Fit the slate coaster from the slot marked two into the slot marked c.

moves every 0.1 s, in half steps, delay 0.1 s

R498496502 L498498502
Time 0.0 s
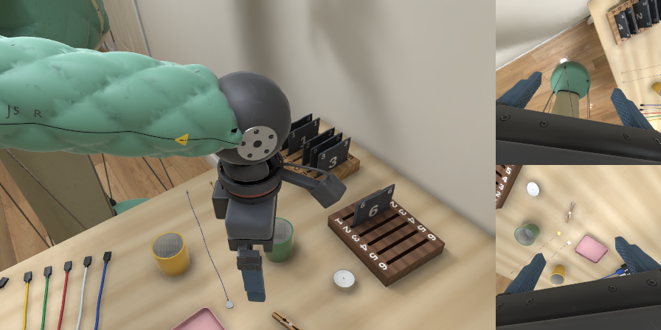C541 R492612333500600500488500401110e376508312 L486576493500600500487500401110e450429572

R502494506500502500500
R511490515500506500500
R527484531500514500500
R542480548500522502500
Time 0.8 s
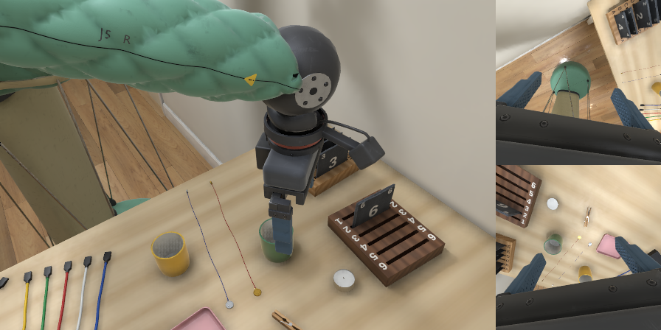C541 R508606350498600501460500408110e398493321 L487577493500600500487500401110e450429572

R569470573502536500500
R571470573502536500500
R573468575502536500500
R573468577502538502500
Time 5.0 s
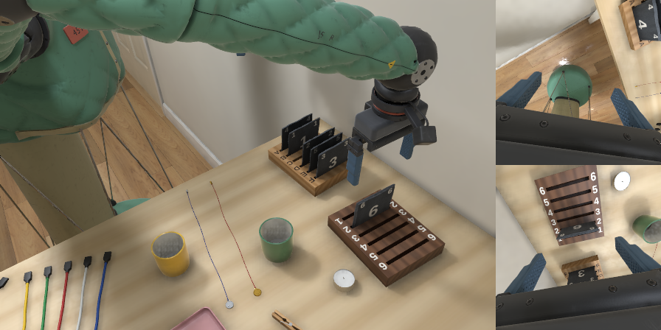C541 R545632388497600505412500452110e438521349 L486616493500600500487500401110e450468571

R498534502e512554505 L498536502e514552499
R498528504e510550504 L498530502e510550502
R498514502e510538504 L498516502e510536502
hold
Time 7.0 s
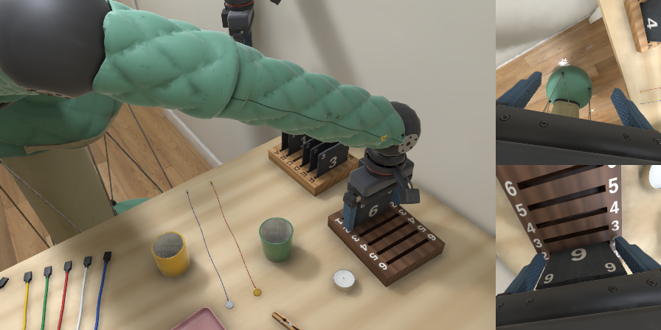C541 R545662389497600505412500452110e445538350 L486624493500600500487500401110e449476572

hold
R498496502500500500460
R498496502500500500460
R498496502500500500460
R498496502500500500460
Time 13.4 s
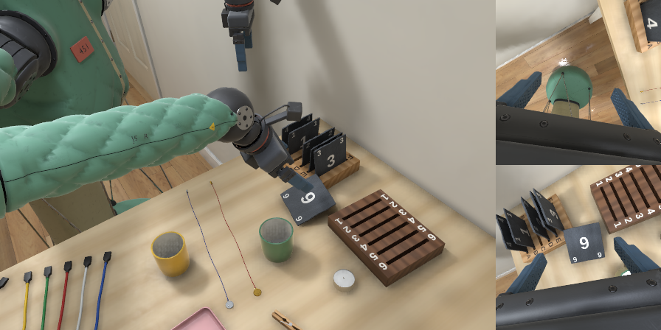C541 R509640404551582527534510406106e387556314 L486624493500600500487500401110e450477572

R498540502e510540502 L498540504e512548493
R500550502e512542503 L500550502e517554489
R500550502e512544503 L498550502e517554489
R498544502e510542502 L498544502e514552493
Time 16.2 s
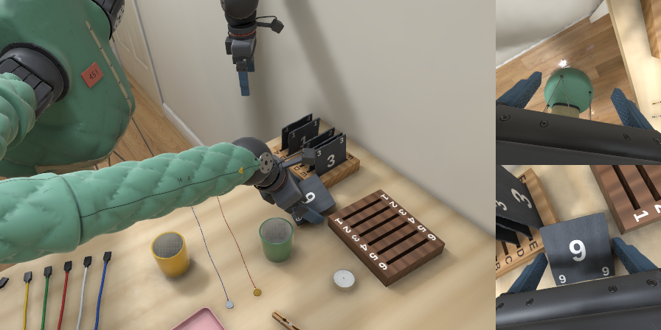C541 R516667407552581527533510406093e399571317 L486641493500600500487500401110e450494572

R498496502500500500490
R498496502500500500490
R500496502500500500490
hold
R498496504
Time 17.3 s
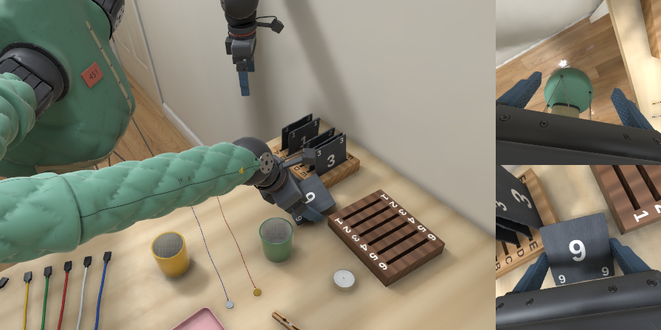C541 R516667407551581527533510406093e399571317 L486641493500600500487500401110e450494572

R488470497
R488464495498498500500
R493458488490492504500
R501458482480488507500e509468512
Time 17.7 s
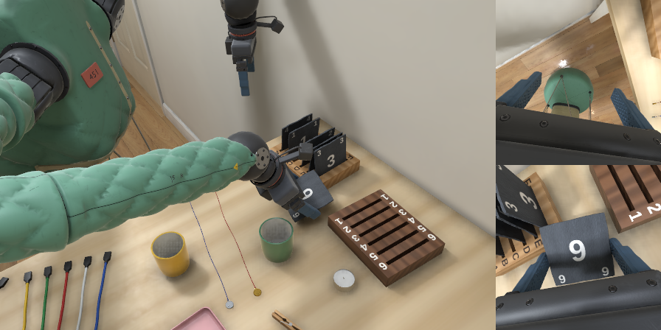C541 R514661405550582526535508407093e395569317 L486641493500600500487500401110e450494572

R511464478472484511500
R517474479470482511500
R521478479467480513500
R521480477467480513500
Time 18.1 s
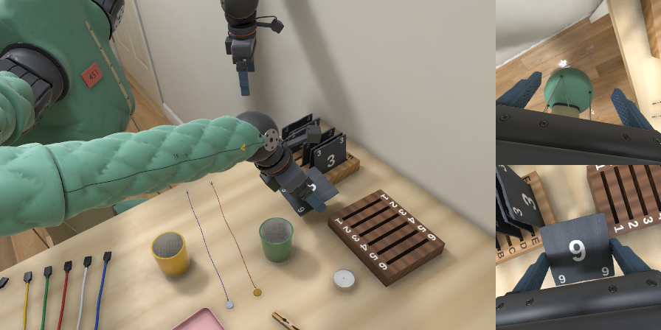C541 R517656401543589516545494411093e401559322 L486641493500600500487500401110e450494572

R521480477467480513500
R519480477468480511500
R521482477466480510500
R521484477465480512500
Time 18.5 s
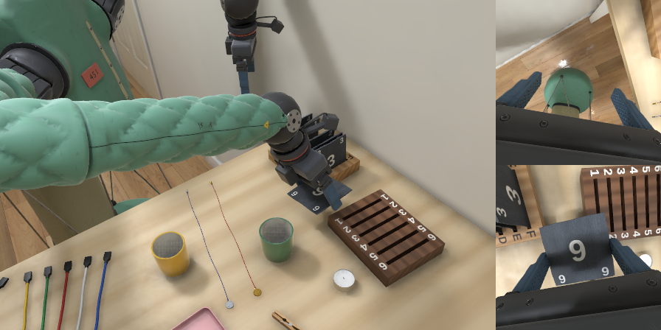C541 R521652396535594500559478422093e409548330 L486641493500600500487500401110e450494572

R521486477467480513500
R521486477467480513500e556470543
R521488477468482511500e554474542
R523486475466480510500e556478543
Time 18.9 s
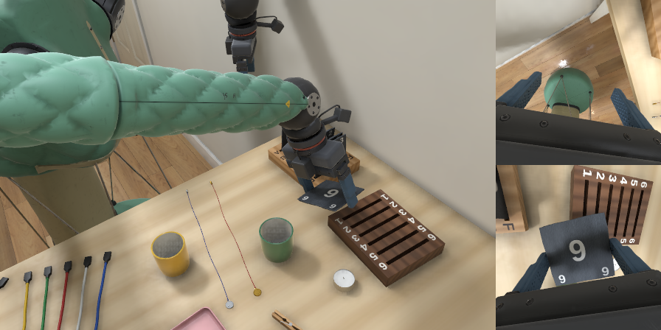C541 R526650391528594482571467438093e418541339 L486641493500600500487500401110e450494572

R523488477466480510500e551502526
R523486479467480513500e549510522
R523490475467480513500e549512522
R523488477468480511500e547518518
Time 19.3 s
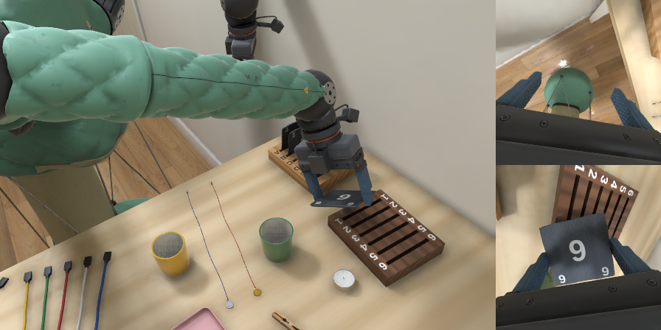C541 R532649385524589462583461460093e425540344 L486641493500600500487500401110e450494572

R523488477468480511500e545514520
R523490477465480512500e545520518
R525488477466480510500e545522518
R525490479468480511500e543518520
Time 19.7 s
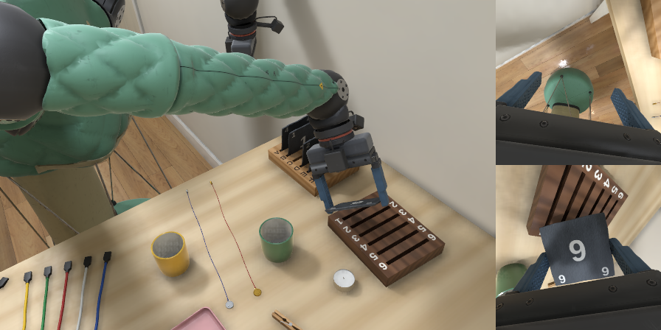C541 R537647381524582447589460479093e432543346 L486641493500600500487500401110e449494572

R525488477468480511500e539522514
R525488479467480513500e541524514
R525488477465480512500e541512524
R525488479466480510500e539514522
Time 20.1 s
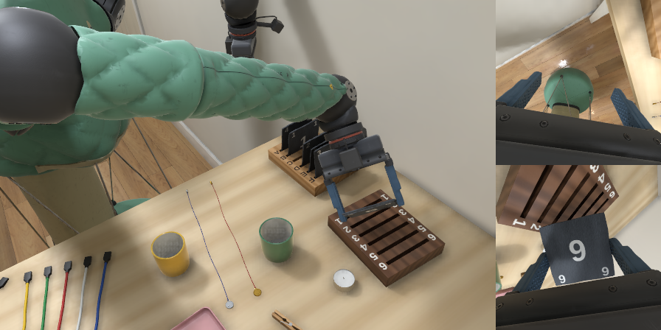C541 R543646376527570434594465501093e438545350 L486641493500600500487500401110e450493572

R525486481468480511500e534524511
R525486479468480511500e532522511
R527488479467480513500e530530507
R527488481468480511500e530528509
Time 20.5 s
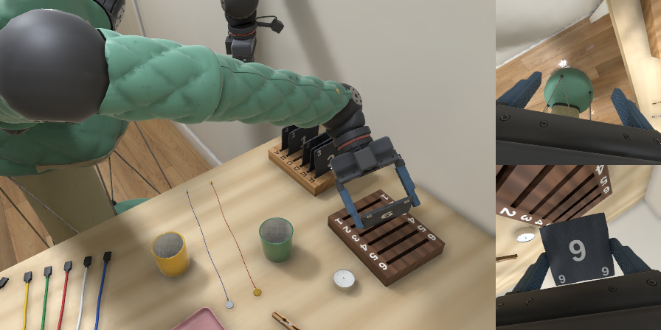C541 R548644371532555423594475522093e442548351 L486641493500600500487500401110e449494572

R527488481468480511500e528524509
R527490483468478511500e526530503
R525498483468480511500e528532505
R523510483470482511500e531522515
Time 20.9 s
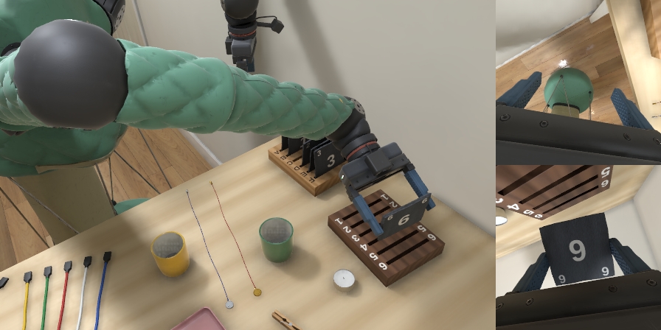C541 R555643367541537417591492542093e445552352 L486641493500600500487500401110e449493572

R516520491478488507500
R508526496488492503500
R502524502
R498518502
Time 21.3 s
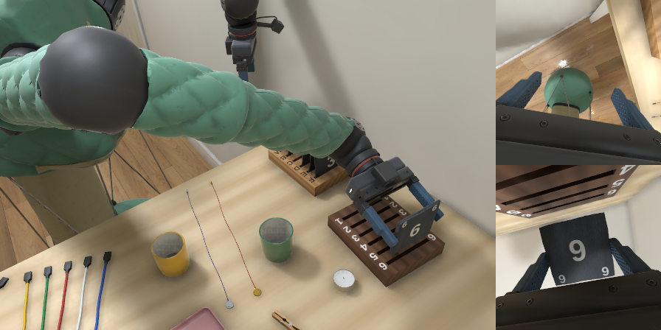C541 R558648365546530416588500548093e450554354 L486641493500600500487500401110e449494572

hold
hold
hold
hold
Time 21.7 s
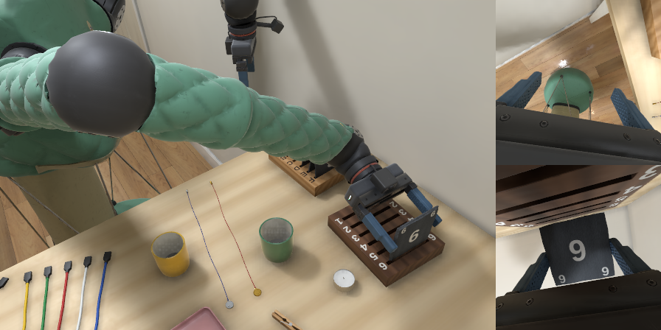C541 R558650365546530416588500548093e450555354 L486641493500600500487500401110e449494572

R498496502
R498498502
R498500502498502500500
R498502504
R498506504
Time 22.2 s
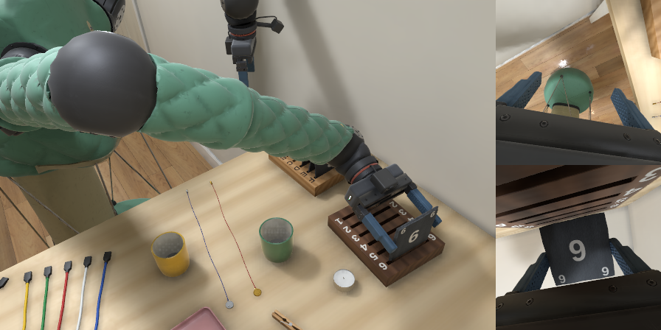C541 R558651365545529416588500547093e451555355 L486641493500600500487500401110e449494572

R498508502
R498508502
R498506502
R498506502
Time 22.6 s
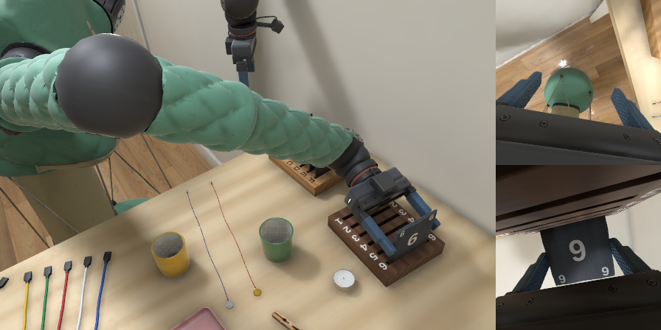C541 R558653365545529416588500547093e452557355 L486641493500600500487500401110e449494572

R498506502
R498506502
R498506502
R498506502
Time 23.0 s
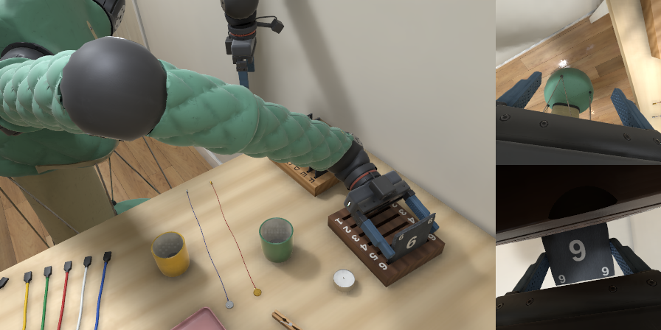C541 R558655365545529416588500547093e453558356 L486641493500600500487500401110e449494572

R498506502
R500506502
hold
R498496502
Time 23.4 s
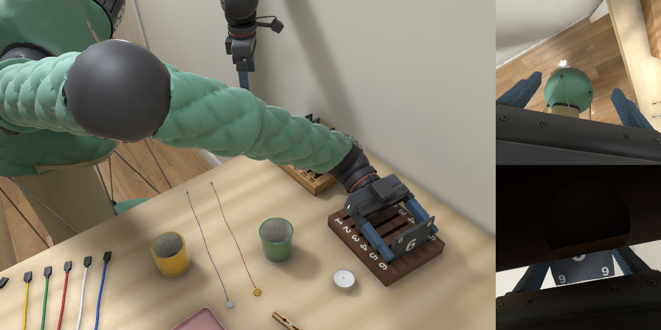C541 R558657365545529416588500547093e453558356 L486641493500600500487500401110e449494572

hold
hold
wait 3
R498496502500500500517
hold
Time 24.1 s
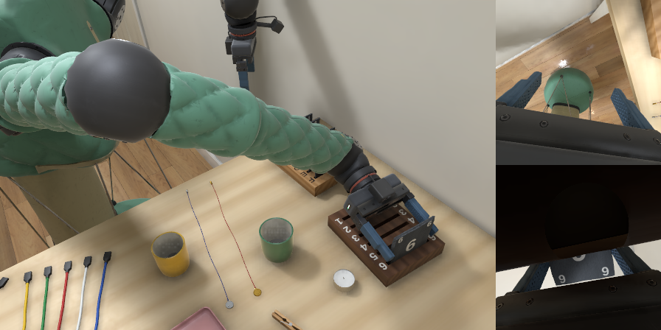C541 R558657365545529416588500547093e453558356 L486641493500600500487500401110e449494572

hold
hold
hold
R500496502504500502500
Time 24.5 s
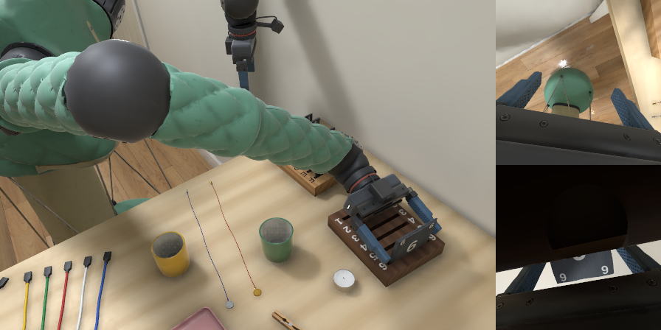C541 R558657365545530416588500547110e453558356 L486641493500600500487500401110e449494572

R500496502508498504500
R498494502516500507500
R498494502522500511500
R498494500527500515500
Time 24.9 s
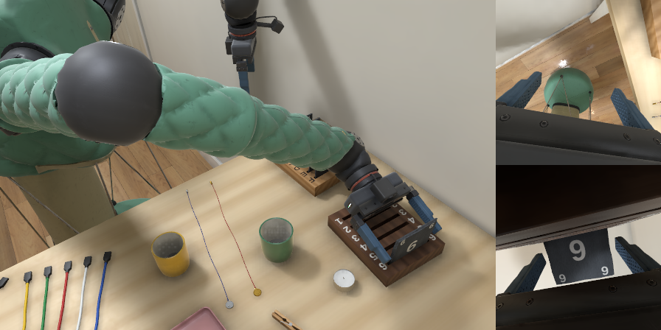C541 R558657365544540419588500548110e450558353 L486641493500600500487500401110e449494572

R498498500531500517500
R498498502535500516500
R498498504535500516500
R498494502535500518500
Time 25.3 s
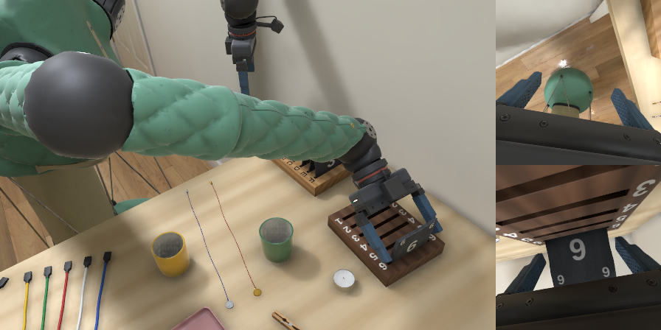C541 R558657365536565433588500547110e443557347 L486641493500600500487500401110e449494572

R498496502533500517500
R498496504533500517500e487526477
R498498504533500515500
R498498504533500515500
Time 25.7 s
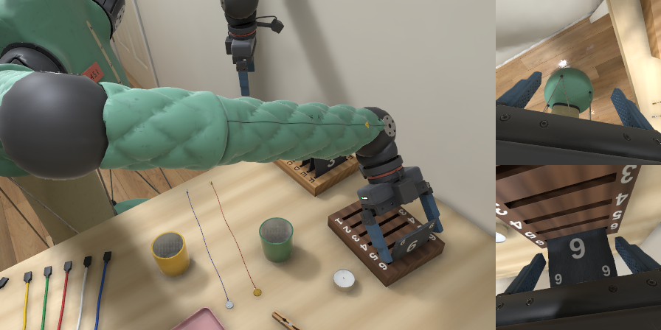C541 R558657366527583451588500547110e439560342 L486641493500600500487500401110e449494572

R498498506533498515500
R496500506533498517500
R496502506533500517500e508522496
R498502506535500518500e514512505
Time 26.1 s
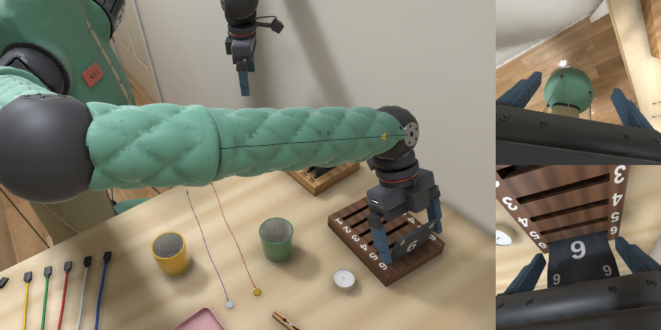C541 R557658366515595472588500548110e437564339 L486641493500600500487500401110e449494572

R498500506533500515500
R496502506533500517500e518520505
R496506506533500517500e522518509
R498510504527500513500
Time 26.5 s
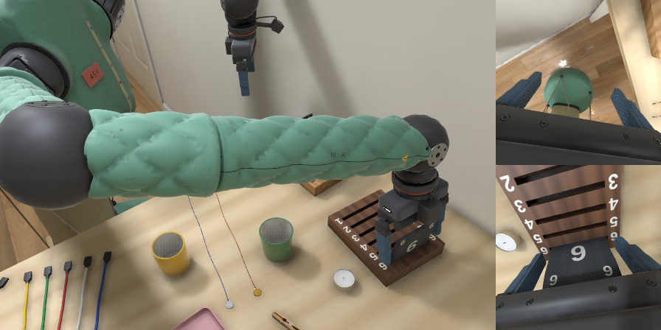C541 R557660367503600495588500548110e438565339 L486641493500600500487500401110e449494572

R498512504520500509500
R496508504512500507500
hold
hold
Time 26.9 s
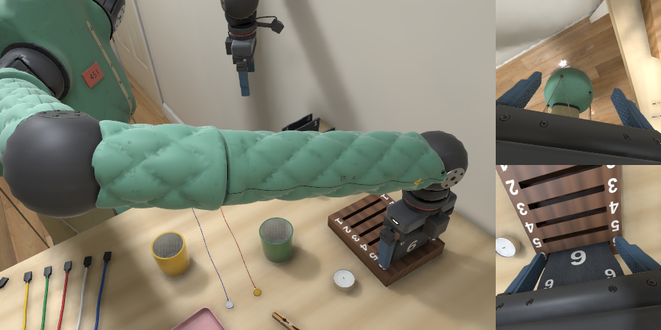C541 R557662367499600502588500548110e439568338 L486641493500600500487500401110e449494572

hold
R500496500506500502500e518510509
R500496500514502507460e523510513
R500496500512502507460
